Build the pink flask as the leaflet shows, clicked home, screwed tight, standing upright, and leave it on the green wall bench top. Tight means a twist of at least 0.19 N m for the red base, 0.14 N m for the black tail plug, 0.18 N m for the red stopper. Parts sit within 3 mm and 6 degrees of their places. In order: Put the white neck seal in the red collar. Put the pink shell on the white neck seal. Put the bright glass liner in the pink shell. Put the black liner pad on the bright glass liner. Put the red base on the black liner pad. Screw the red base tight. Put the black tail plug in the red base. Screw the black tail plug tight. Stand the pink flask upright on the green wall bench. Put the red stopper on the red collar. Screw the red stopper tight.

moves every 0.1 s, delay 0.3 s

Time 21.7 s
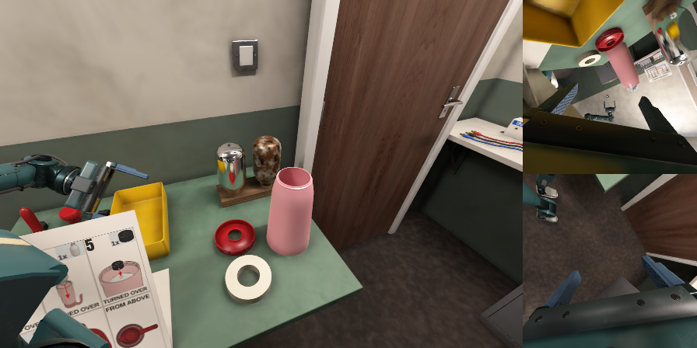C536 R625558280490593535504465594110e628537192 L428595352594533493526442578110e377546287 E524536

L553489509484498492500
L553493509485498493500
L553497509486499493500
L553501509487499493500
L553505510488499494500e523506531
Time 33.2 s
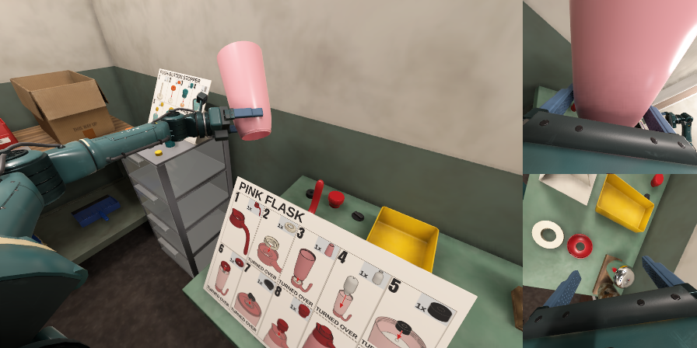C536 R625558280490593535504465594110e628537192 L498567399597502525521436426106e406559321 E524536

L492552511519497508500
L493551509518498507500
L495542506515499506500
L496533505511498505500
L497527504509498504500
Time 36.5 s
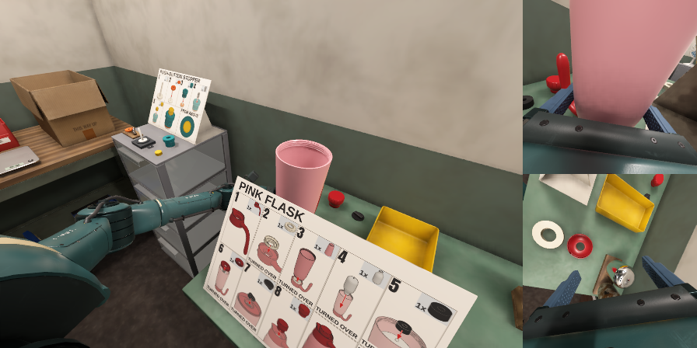C536 R625558280490593535504465594110e628537192 L528618361598506480480500402106e427585321 E524536

hold
hold
hold
L499502501
L498502501
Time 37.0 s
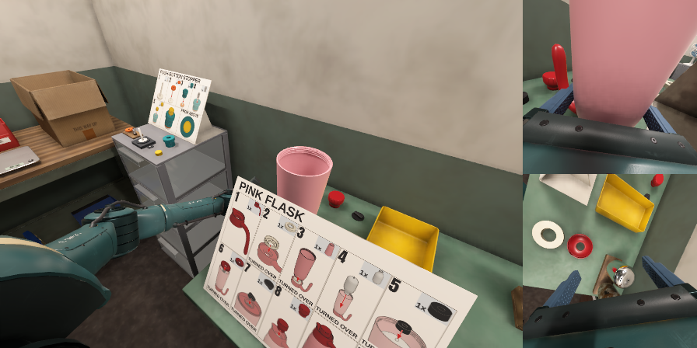C536 R625558280490593535504465594110e628537192 L529621360598505480480500402106e429587320 E524536

L498503501
L499504501
L500504501
hold
hold
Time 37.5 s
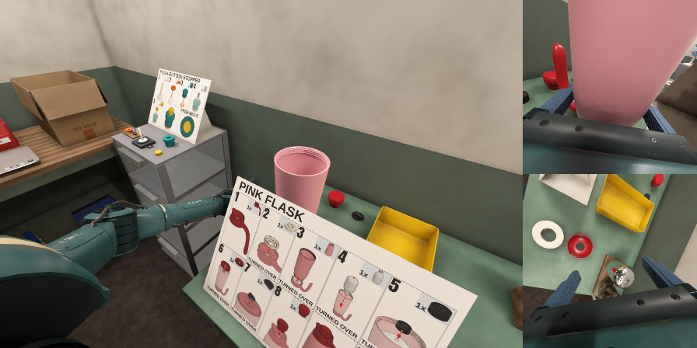C536 R625558280490593535504465594110e628537192 L528621361598505480480500402106e429587320 E524536

L500500500500500500500
hold
hold
hold
L500501501500500500510
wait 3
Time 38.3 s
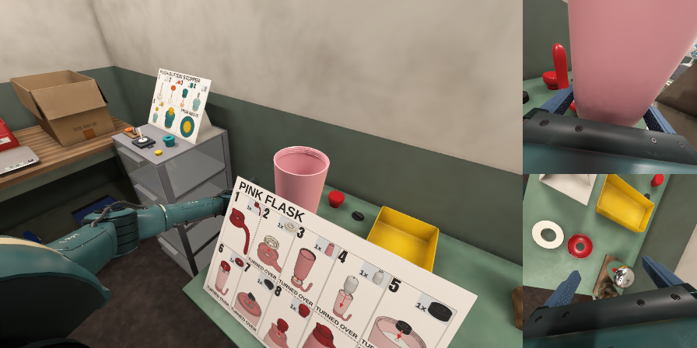C536 R625558280490593535504465594110e628537192 L528621361598505480480500402106e429588320 E524536

L499500500
L494504501500500501500
L489507502
L485507502
L480505504
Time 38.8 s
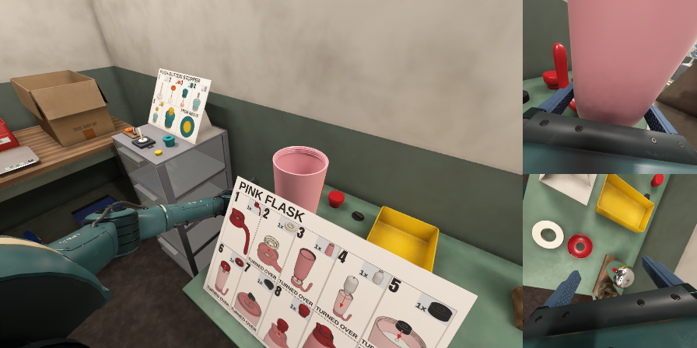C536 R625558280490593535504465594110e628537192 L528622361598505480480500402110e430588320 E524536

L472503506
L466502507
L463502507500501500500
L464499507500502500500
L470491507500503500500
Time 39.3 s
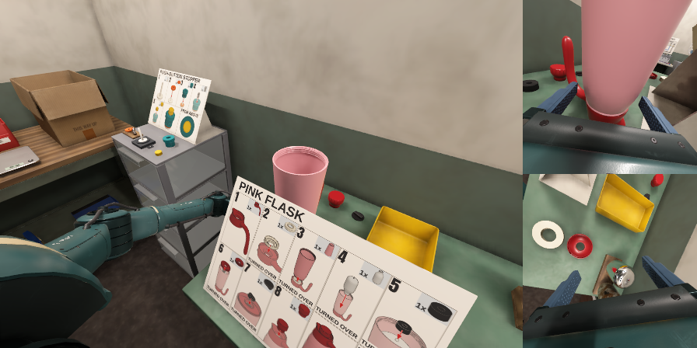C536 R625558280490593535504465594110e628537192 L520625362598506480480500402110e426587319 E524536

L478480508500503500500
L485469508500504500500
L493459507500505500500
L501453507500506500500e496477510
L508449506500506499500e500477511
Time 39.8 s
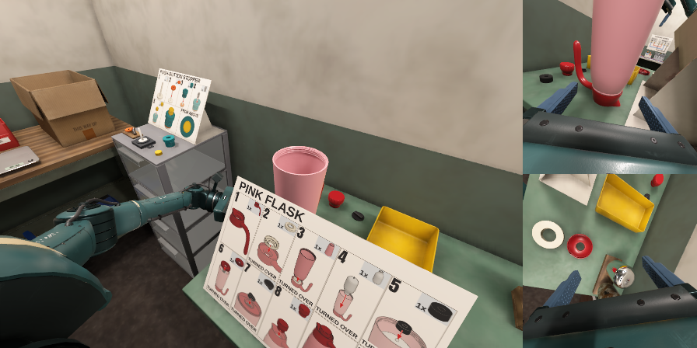C536 R625558280490593535504465594110e628537192 L501621367597506476476500403110e419584319 E524536

L512449505500505499500e502479510
L515449503500506500500
L519450500500507500500
L523454497499508499500
L526459492499510499500
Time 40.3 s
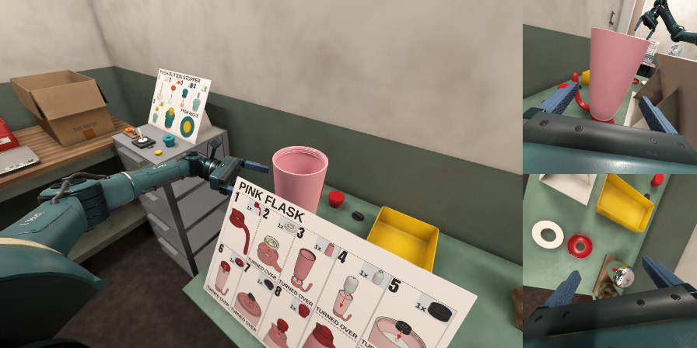C536 R625558280490593535504465594110e628537192 L501598370594505467467500405110e418572324 E524536

L530466486500512499500
L535474481500514499500
L534483479500514500500
L526492483500511500500
L516500489499507499500
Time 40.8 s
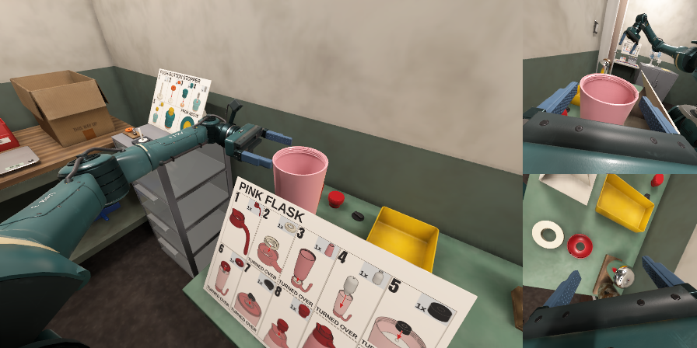C536 R625558280490593535504465594110e628537192 L515571367586504450450500413110e428564331 E524536

L507510495499503499500
L502516499500501500500
L500515500
L500512500
L500511500
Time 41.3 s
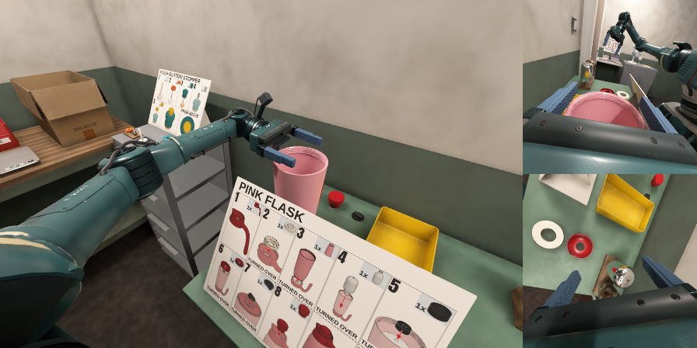C536 R625558280490593535504465594110e628537192 L527568359576503436435500424110e442563333 E524536

L499514501
L499518502
L499521502
L499525502
L499527502
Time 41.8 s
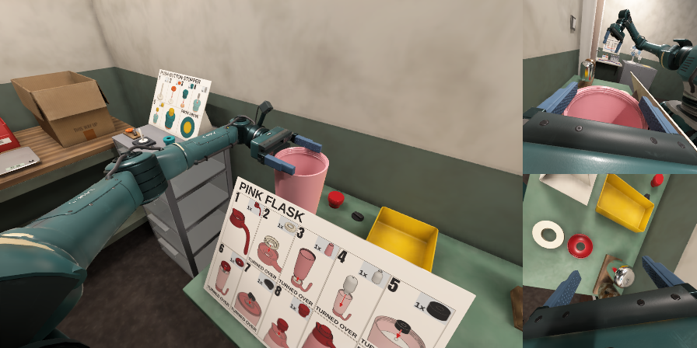C536 R625558280490593536504465593110e628537192 L527572359576502435435500424110e443565334 E524536

L500528502
hold
L499528503
hold
hold
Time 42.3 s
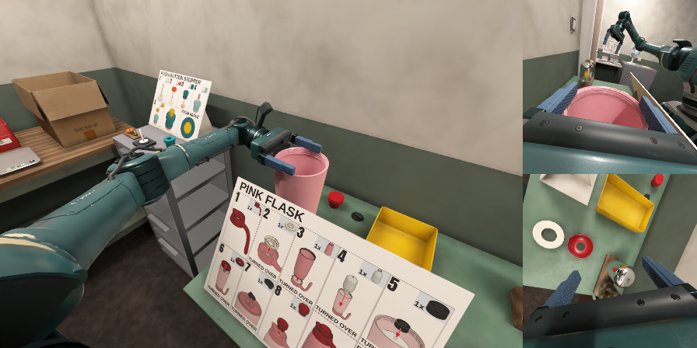C536 R626558280490593536504464593110e628537193 L528572360576501435435500424110e444566334 E524536

hold
L499529502
hold
hold
hold
L499530503
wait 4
L499531502
hold
hold
hold
L499532503
hold
hold
L499524502
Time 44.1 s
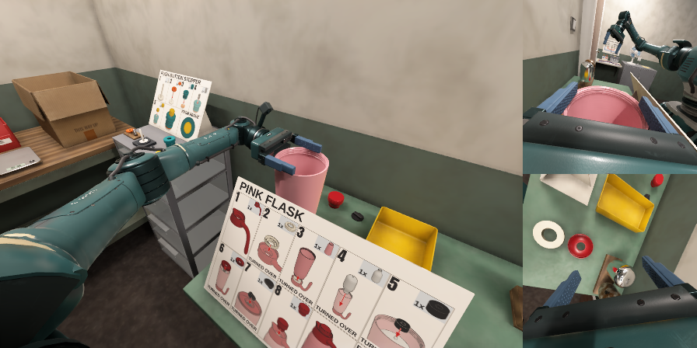C536 R626558280490593536504464593110e628537193 L528572360576501435435500424110e444566334 E524536

L499515502e494499500
L499504503
L498493502
L498484502501498501500
L497480503502494502500
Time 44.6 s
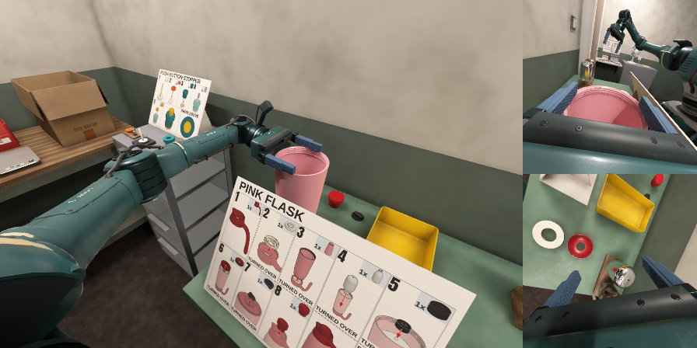C536 R625558280490593535504465594110e628537192 L527571359576502435435500424110e443564334 E524536

L488492508503489504500
L477505515504485506500
L468516519503487505500
L464524518502491503500
L470532515502493503500
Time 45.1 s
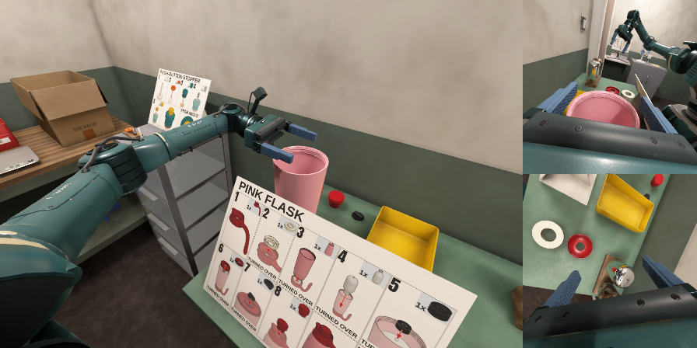C536 R625557280490593535504465594110e628537192 L523566362583509445445499417110e434561333 E524536

L477541510501495503500
L486548504501496502500e494513494
L492553500501496501500e497516494
L497554498501496501500
L501555496501496502500
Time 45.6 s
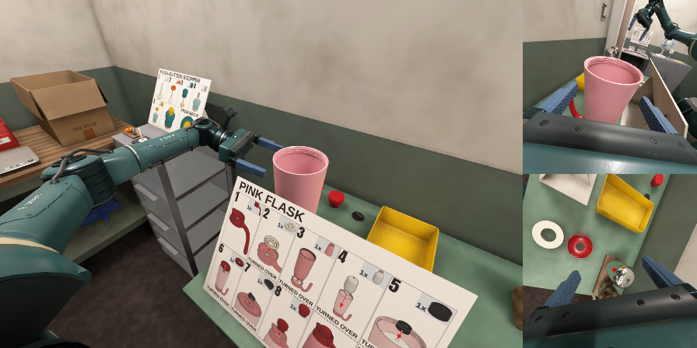C536 R625558280490593535504465594110e628537192 L508583370590516459459499409110e421564328 E524536

L503555495501497502500
L503552494501497502500
L502542495501497502500
L501528497500497501500
L501515498
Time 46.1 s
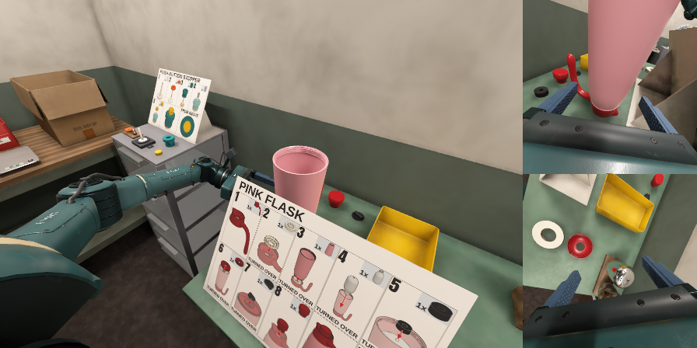C536 R625557280490593535504465594110e628537192 L507610368592519465465500406110e423575325 E524536

hold
hold
hold
L509499498
L519499495
L525501492
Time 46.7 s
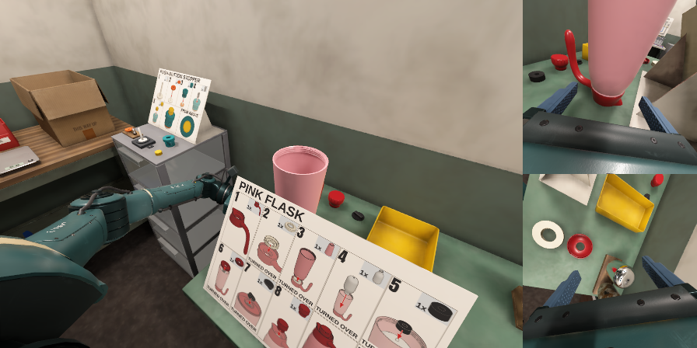C536 R625558280490593535504465594110e628537192 L508623367593520469468500405110e425581323 E524536

L527503492
L526505492e512502502
L524505492
L519499494
L513494496
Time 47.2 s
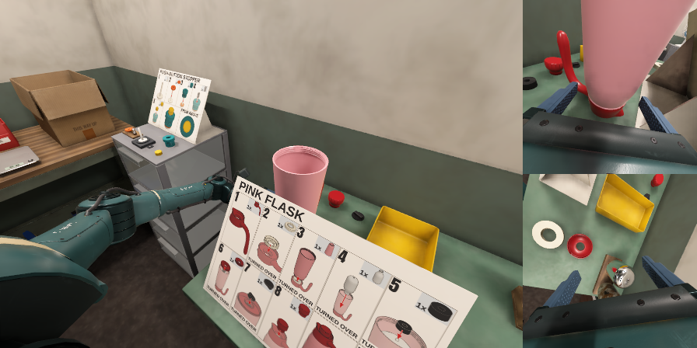C536 R625558280490593535504465594110e628537192 L516623364593521469468500405110e429582323 E524536

L508491498
L506491498
L503494499
hold
hold
